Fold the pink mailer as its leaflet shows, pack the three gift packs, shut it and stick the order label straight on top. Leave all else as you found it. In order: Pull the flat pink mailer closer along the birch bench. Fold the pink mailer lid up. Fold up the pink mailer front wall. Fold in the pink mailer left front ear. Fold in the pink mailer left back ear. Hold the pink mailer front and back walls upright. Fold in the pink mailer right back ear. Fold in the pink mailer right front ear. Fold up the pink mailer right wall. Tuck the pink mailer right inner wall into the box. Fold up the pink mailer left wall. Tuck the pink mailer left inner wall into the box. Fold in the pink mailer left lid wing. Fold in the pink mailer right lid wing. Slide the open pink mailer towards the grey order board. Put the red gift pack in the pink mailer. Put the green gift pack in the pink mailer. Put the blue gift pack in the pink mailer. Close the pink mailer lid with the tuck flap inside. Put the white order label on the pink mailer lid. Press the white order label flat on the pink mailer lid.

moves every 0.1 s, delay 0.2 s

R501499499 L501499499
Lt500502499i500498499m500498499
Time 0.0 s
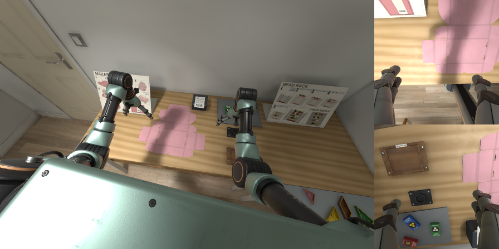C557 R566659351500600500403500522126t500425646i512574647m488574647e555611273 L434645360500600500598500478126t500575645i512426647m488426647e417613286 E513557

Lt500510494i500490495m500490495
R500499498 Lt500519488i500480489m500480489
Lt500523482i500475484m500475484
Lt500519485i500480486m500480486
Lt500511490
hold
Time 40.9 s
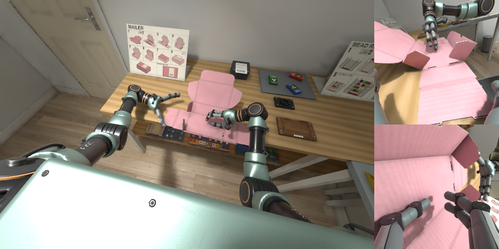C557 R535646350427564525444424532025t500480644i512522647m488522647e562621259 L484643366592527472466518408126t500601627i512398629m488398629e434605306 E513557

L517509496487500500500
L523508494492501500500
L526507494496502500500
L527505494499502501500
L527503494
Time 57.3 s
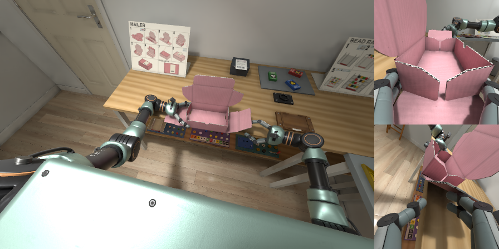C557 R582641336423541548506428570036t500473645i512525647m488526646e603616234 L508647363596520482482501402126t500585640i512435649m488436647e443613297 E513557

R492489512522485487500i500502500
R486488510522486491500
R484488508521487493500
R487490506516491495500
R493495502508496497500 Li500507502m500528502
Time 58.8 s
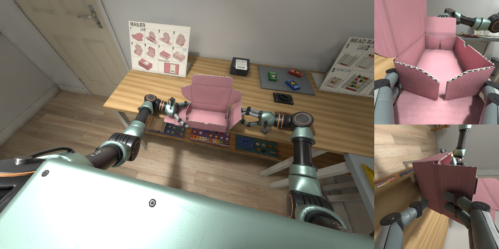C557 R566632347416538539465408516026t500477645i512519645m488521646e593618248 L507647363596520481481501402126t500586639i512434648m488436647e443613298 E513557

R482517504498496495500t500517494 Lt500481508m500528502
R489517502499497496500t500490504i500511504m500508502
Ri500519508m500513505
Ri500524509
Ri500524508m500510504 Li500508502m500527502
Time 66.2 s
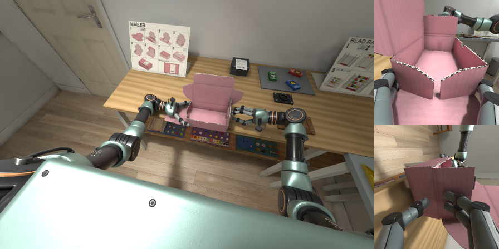C557 R561630348416541536463409516025t500478646i512522647m488520647e588619251 L507647363596520482481501402126t500576644i512428647m488429646e443613297 E513557

Ri500503501
Ri500502501
R498504502500500499500i500501501
R496511505499499497500
R496517505499499497500i500500501 Li500518505m500535505
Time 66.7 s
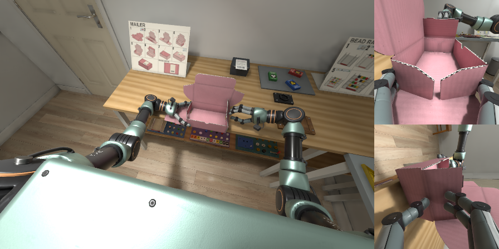C557 R560631349416541536462409516026t500478646i512523647m488520647e588619252 L508647363596520482481501402126t500576644i512428647m488429646e443613297 E513557

R498520503i500498500
R499516501i500495499
Ri500491498
Ri500490497
Ri500489497m500495499
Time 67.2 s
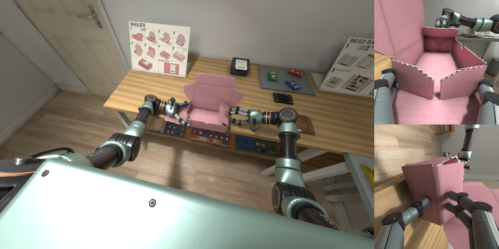C557 R559637351417543535461410516030t500478646i512528649m488524647e586619254 L508647363596520482481501402126t500576644i512428647m488429646e443613297 E513557

Rt500502499i500492497 Lt500471507i500517505m500536505
Rt500506498i500491497m500493498
Lt500474507i500515504m500530505
Ri500492498 Lt500489504i500507502m500515504
Rm500494498 Lt500501500i500500501m500499500
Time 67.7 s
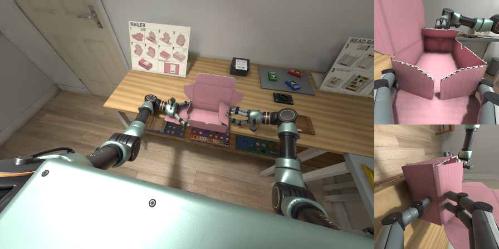C557 R559637351417543535461410516027t500481645i512526647m488523647e586619254 L508647363596520482481501402126t500576644i512428647m488429646e443613297 E513557

Lt500502500i500498500m500498500
Lt500502500i500498500m500498501
Lt500502499i500498499m500497500
Lt500505497i500493496m500492497
Li500493495m500492496
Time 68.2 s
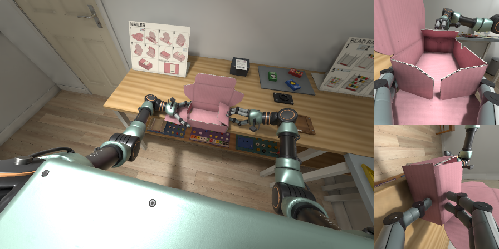C557 R559637351417543535460410517023t500483644i512525647m488522647e586619254 L508647363596520482481501402126t500580643i512423645m488424646e443613297 E513557

Lm500495497
Lt500500499i500498499m500499499
Lt500499501
Lt500498501i500501501m500501500
Li500502501
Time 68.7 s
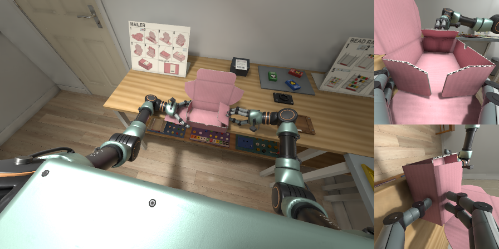C557 R559637351417543535460410517023t500483644i512525647m488522647e586619254 L508647363596520482481500402126t500584640i512417641m488418643e443613297 E513557

R499506499
R499512499
R499516499 Li500502501
R499519499499500499500 Lt500499501
R499518499
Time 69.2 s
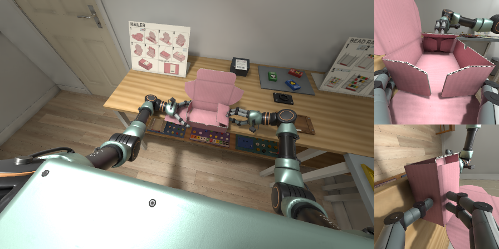C557 R559639351417543535460410516023t500486643i512526647m488525647e586619254 L508647363596520482481501402126t500583641i512417642m488419643e443613298 E513557

hold
R499506499498500497500 Li500503501
R499500499496500495500t500499501i500487498m500486498
R497494500495499491500t500501500i500487497m500485497
R496491500494498487500i500488497
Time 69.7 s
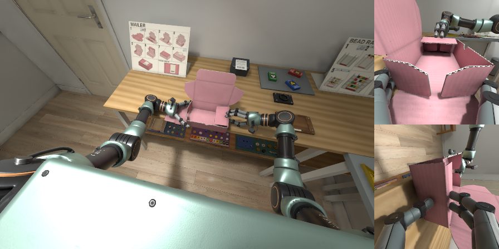C557 R559640351418545535458411517026t500485643i512528647m488528647e585619254 L508647363596520482481500402126t500583641i512419642m488419643e444613298 E513557

R495492500493497482500i500491498m500490498 Lt500499500i500501501
R493495501492496479500t500501500i500496499m500495499
R493500501491496477500m500498500
R493504501491496477500i500499500m500498500
R494509501492495477500i500500501 Lt500499501
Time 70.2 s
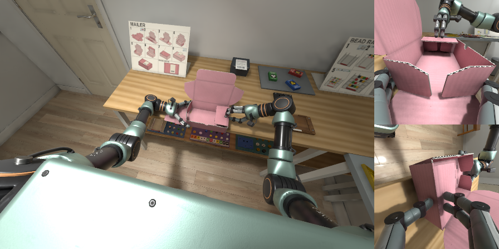C557 R557637351435572524432430523017t500485644i512519645m488519645e577617263 L508647363596520482481500402126t500583641i512419642m488419643e443613297 E513557

R494515501493494478500
R494522501495494480500
R494527501498495482500
R496523500500496488500m500496500
Ri500497499
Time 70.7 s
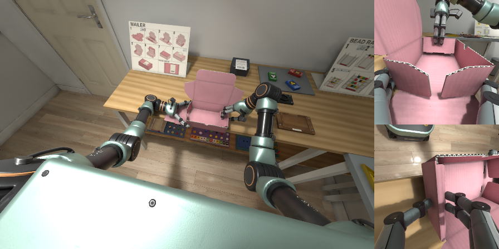C557 R556644352463592513410462521021t500483644i512522647m488521646e563614270 L508647363596520482481500402126t500583641i512418642m488419642e444613297 E513557

Rt500503500i500496499
R498504498500500499500i500497499
Rt500502500 Lt500498501
Rt500501500i500499500m500498500
hold
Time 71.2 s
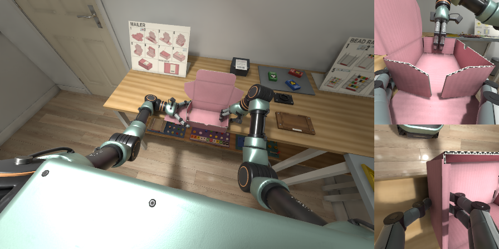C557 R556646352468594513408466519020t500483644i512521646m488520646e560614270 L508647363596520482481500402126t500583641i512419642m488419642e443613297 E513557

R499504498t500508497i500494498m500494498
R500504498t500511496i500492498m500491498
R500504498t500512496m500491497
R500504498i500493498m500491497
R500504498t500511496i500492498
R501504498t500512496i500491498m500491498
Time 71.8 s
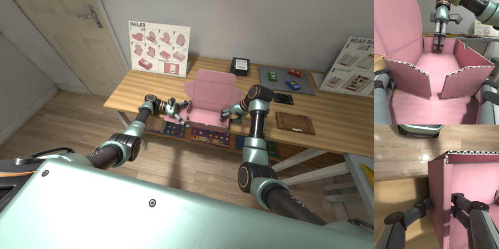C557 R556647352468594513408466519015t500486643i512518645m488518646e560614269 L508647363596520482481500402126t500583641i512419642m488419642e443613297 E513557

Rt500512495m500490497
Rt500513495i500490497m500489497
Rt500513494i500488496m500487496
hold
Rt500515493i500487495m500486495
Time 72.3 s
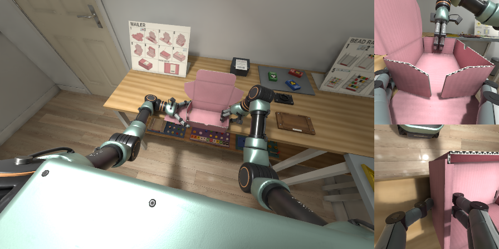C557 R557647352468594513408466519014t500487643i512518646m488518646e561614269 L508647363596520482481500402126t500582641i512419642m488419642e444613297 E513557

hold
Rt500516493i500486496m500485495
Rt500517492i500486496m500485495 Lt500499500
hold
R501504498500499504500t500518491i500485495m500484494
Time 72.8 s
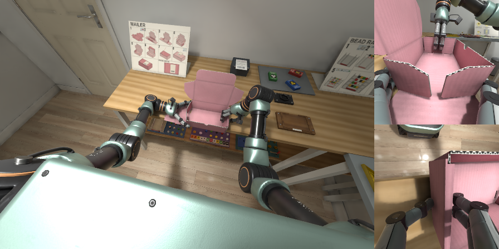C557 R557647352468594513408466519012t500488643i512517645m488517645e561614269 L508647363596520482481500402126t500582641i512419642m488419642e444613297 E513557

R502503498501499509500
R502503498502499512500t500520490i500484494m500483494
R502502497503500512500
R502501497502500510500i500485494m500484494
R501500499502500507500 Lt500499501i500502500
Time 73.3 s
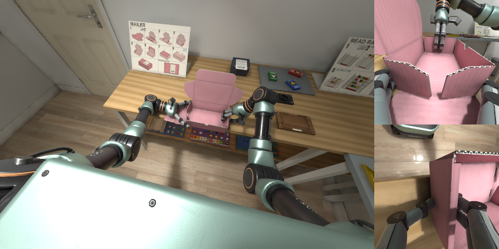C557 R557647352457589514412455517004t500491642i512513645m488513645e567615267 L508647363596520482481500402126t500583641i512419642m488419642e443613297 E513557

R499500499500500500500i500485494m500483493
R498500499499500493500
R497501499497500489500
R497502499497500486500
R497503500496501485500 Lt500498502i500500501
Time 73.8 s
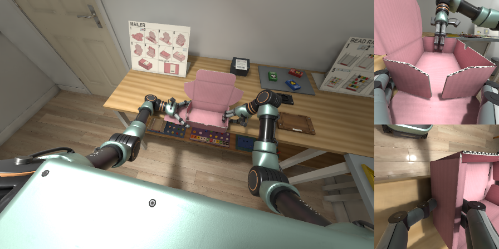C557 R557647351456589515413454517004t500492641i512514645m488514645e566615267 L508647362596520481481500402126t500583641i512420642m488419642e443613297 E513557

R497504500496501485500
R498505499497501489500 Lt500497502
hold
hold
R501500500500500500500
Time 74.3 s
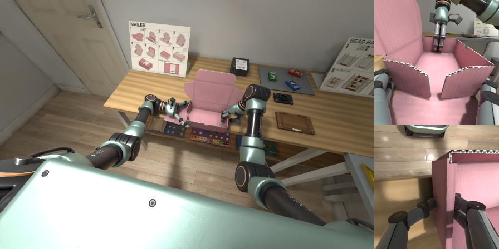C557 R557647352477597511405475520003t500492642i512513644m488512645e557614270 L508647363596520481481501402126t500584641i512418642m488419642e444613298 E513557

Lt500496501
Li500502501
hold
hold
R500499499 Lt500499500i500503501
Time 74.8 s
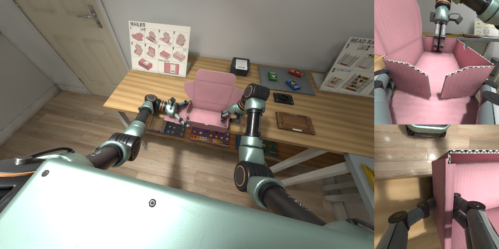C557 R557647352477597511405475520003t500492642i512513645m488512645e557613270 L508647363596520481481500402126t500581642i512418642m488419642e444613297 E513557

hold
Lt500500501
Lt500500501
Rt500511495i500492497m500490497 Lt500501500m500502501
Rt500502499i500499499m500498499 Lt500496502i500504502m500505503
Rt500499500i500501500m500501500
Rt500498500i500502500m500502500 Lm500504502
Rt500497500i500503500m500503500 Li500503502
Rt500493500i500506500m500506500 Lt500498501i500502501m500501500
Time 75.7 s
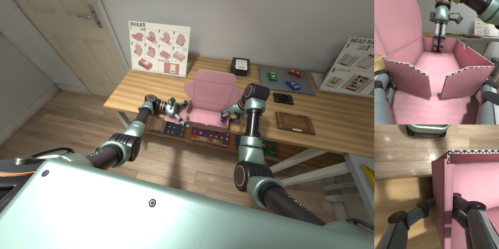C557 R557647352477597511405475520007t500490643i512514645m488514645e557613270 L508647362596520482481500402126t500582642i512419642m488422644e444613297 E513557

Rt500489502i500508501m500508501 Lt500499501
Rt500489502i500506501m500506501 Li500502501m500499500
Rt500493502i500504501m500504501 Lt500499500
Lt500499500i500501501
R500497499500501503500t500498501i500501501 Lm500501500
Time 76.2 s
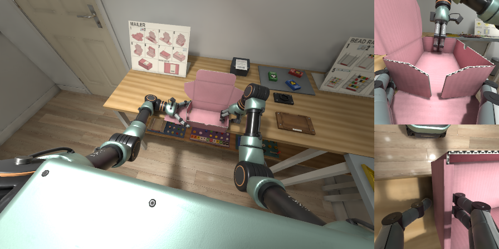C557 R557647352477597511405475520026t500479644i512522646m488521646e557613270 L508647362596520482481500402126t500583641i512419642m488421644e444613297 E513557

R498491499499503510500
R499485500501505518500
R502481500504508524500
R505480499507509528500
R506483497509508529500
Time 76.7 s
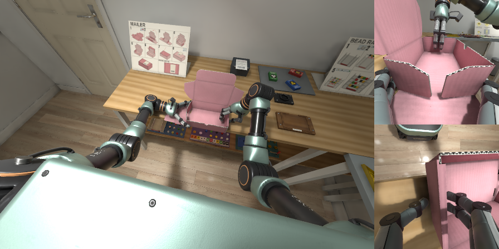C557 R556643352461591513412459525029t500476645i512523647m488522646e566614269 L508647362596520482481500402126t500582641i512418643m488422644e444613297 E513557

R506488496510505529500
R507495495511502530500
R507501495511500529500
R507507496510498523500
R505513496507498516500
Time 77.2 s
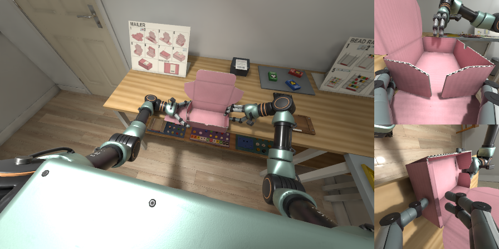C557 R558636351423556531448417522029t500476645i512523647m488522646e584618257 L508647362596520482481501402126t500582641i512418643m488422644e443613297 E513557

R502517497504499508500
R500516498
R499512498
Ri500493498m500493499
Ri500489498m500490499
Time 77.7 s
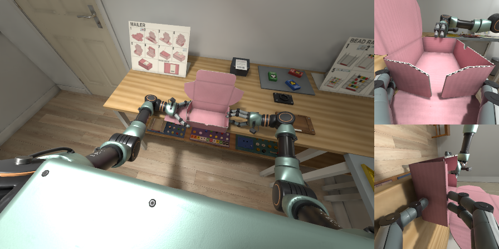C557 R560641351413536533466407512037t500476645i512530648m488530647e587618256 L508647363596520482481501402126t500582641i512418643m488422644e444613298 E513557

Ri500487498m500488499
Ri500486497m500486498
Ri500484497m500485498
Ri500483497m500484497 Li500500499m500497498
Ri500482496m500483497
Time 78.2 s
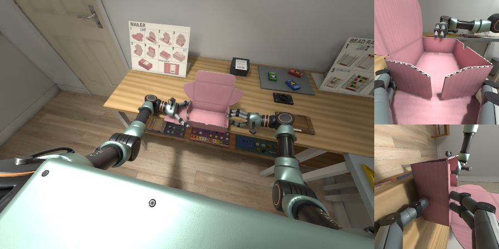C557 R560641351413536534466407512037t500476645i512531648m488531648e587618256 L508647363596520482481501402126t500582641i512419643m488422644e444613298 E513557

R499500499496500499500t500494500i500488497m500489497
R500487498492501501500 Lt500501500i500498499m500498499
R501477498484503504500i500491497 Lt500502499i500497499m500498499
R502471498474506510500i500499499m500497499 Lt500502499m500498499
R500472498466508515500i500507501m500506501 Lm500498499
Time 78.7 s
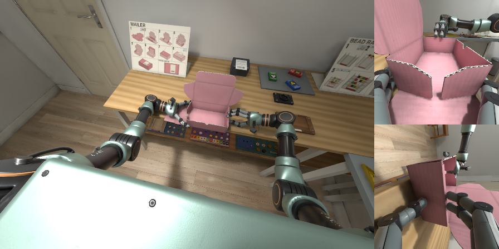C557 R560638350413537532468407519032t500471645i512521645m488521645e587617256 L508647363596520482481500402126t500583641i512419642m488419642e444613297 E513557

R496479499464507518500i500509502m500509502
R492486501464506519500i500508502
R489493502464506520500
R486496502465506521500
R485498502465505521500m500501500
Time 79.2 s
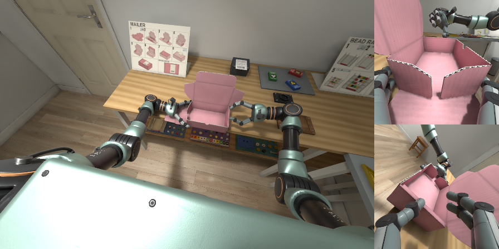C557 R558627351406527523498432573040t500470645i512527646m488527647e588614262 L508647362596520482481500402126t500584640i512416641m488417641e443613297 E513557

R486505502468504519500
R488514501474504516500
R491521500484503510500 L495499500
R494524500493501504500 L487499502
R497519500 L475497506
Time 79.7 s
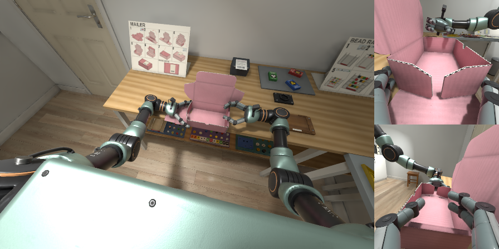C557 R552630352403507521520484597041t500470645i512528647m488529647e583614265 L508647362596520482481500402126t500584640i512416641m488417641e443613297 E513557

R499514499 L462496509
L455494512499500501500
L453489513
L464488510
L484494505
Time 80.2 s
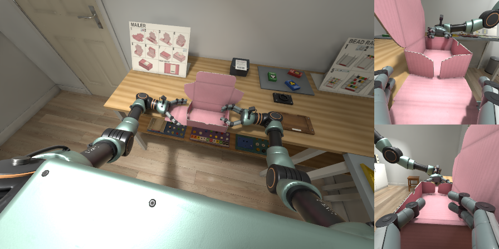C557 R551634354402506521520488597041t500471645i512528647m488529647e583612268 L490645368596521482481500402126t500584640i512416641m488417641e434607304 E513557

Rt500499501 L497499502500500500500
hold
hold
L498501493500495500500t500491505i500510505m500508505
L496501485500491500500t500487505i500514505m500512505
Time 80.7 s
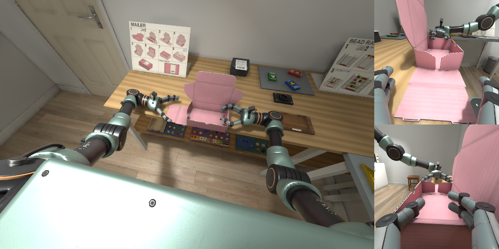C557 R551634354403507521520488597042t500470646i512528647m488529647e583612268 L484643369596521482481500402126t500584640i512416641m488417641e432606305 E513557

L494501480500490500500m500512505
L495500481500490500500t500492502i500509502m500512502
Rt500499500 L495501482500490500500t500498501i500512501m500512501
L495500482500490499500t500499500i500513500m500513500
L495500481500489499500t500497500i500513500m500512500
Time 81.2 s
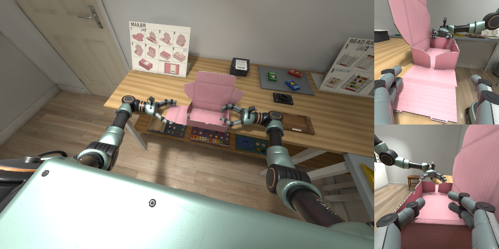C557 R551634354403507521520488597042t500470646i512528647m488529647e583612268 L481643362598521497497500400123t500571645i512431646m488431647e421617284 E513557

L495501481499489499500t500490500i500512500m500511500
Rt500499500 L496502482499490499500t500489500i500513500m500512500
Rt500499500 L496502483500490500500t500490500i500513500m500512500
Rt500499499 L496503482500490500500t500491500i500512500m500512500
L495503482500490500500t500491500i500512500m500512500
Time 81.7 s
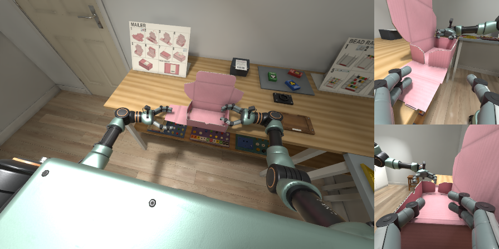C557 R551634354403507521520488597041t500470646i512528647m488529647e583612269 L478644352597521516516500401094t500561646i512450646m488449647e410619264 E513557

L495505483500491500500t500491500i500512500m500512500
Rt500498500 L496507484500491500500t500490500i500512500m500512500
L497510486500492499500t500489500i500511500m500512500
Rt500497501 L497514489500493500500t500489500i500505500m500505500
L498516494500495500500t500490500i500505500m500505500
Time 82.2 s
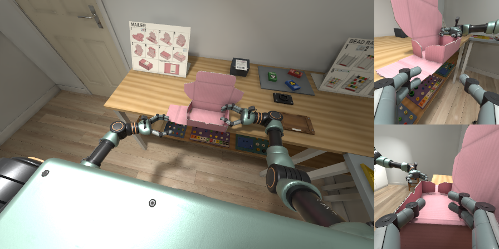C557 R551634354403507521520488597041t500471645i512528647m488529647e583612269 L476647343592521533533500406064t500548646i512468647m488466647e403616249 E513557

L500517498t500489500m500503500
L501518502t500488500
Rm500499499 L501517505t500497499i500503499m500503499
L502515509t500489497i500509498m500510498
L503512512t500497499i500501500m500501500
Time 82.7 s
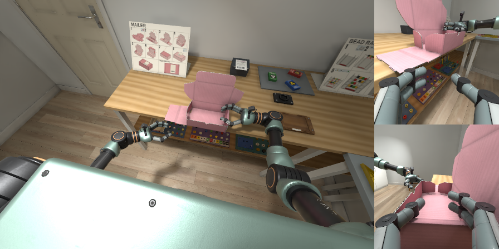C557 R551634354403507521520488597042t500470645i512528647m488529647e583612269 L475655342590520538539500408041t500532646i512474646m488473647e407618246 E513557

L504507515t500488498i500506499m500506499
L504501516t500500501i500495501m500496501
Rm500500501 L503489513500501501500i500496501
Rm500501501 L502479506501503503500
L500473502501504503500
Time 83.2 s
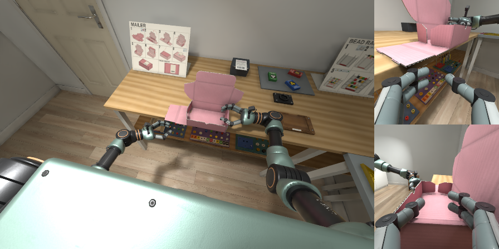C557 R550634354403507521520488597041t500470645i512528647m488528646e583612268 L476659348590520538538500408029t500524644i512478646m488478646e411621253 E513557

L500473502503505504500
L501477507511509508500m500499500
L501484512520513512500
L501489516525516514500i500499500
L502491517526517515500
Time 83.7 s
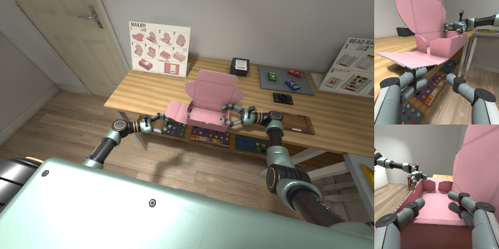C557 R551634354403507521521488597042t500470645i512528647m488529647e583612269 L476646351592526530526515405035t500527645i512475647m488474647e406617258 E513557

L503492518528518514500i500498500
L504492518529519513500
L504492519529519512500
Rm500499500 L503492519529519511500i500497501
L504492519529519511500
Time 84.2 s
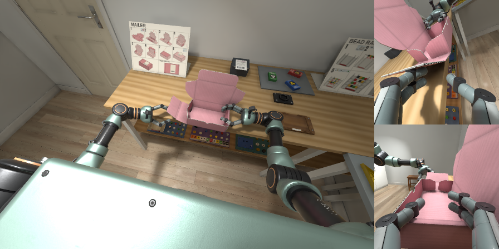C557 R551634354403507522521488597042t500470645i512528647m488529647e583612268 L477642359591538516487562423035t500527645i512475646m488474647e411617273 E513557

L505491518529519510500
L510491512525517505500
L515490506523514500500
R498512497501500502500 L518489502522512498500
L517490502520511498500i500497500
